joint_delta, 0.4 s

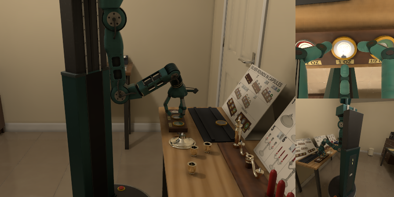R joints -40 -3 123 31 -93 136, 275 239 53, 0 0 -100, 6 -100 0, 56, tips 0 -36 153, 32 18 152, -32 18 152. Torso joints 672. Base. Camera 968 -994 602, -55 77 -32, 81 58 0

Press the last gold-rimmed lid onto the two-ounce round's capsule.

R527584437513469492501t500500500i500500500m499500501 B500500500
